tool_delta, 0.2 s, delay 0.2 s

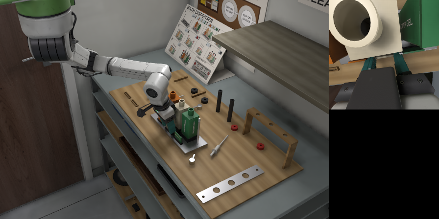R 22 896 1048, 23 96 13, 50 0 -86, 45. Base. Camera 950, 0 61 79, 100 0 0

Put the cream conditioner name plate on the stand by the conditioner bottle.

R500500501500500500511 B500500500
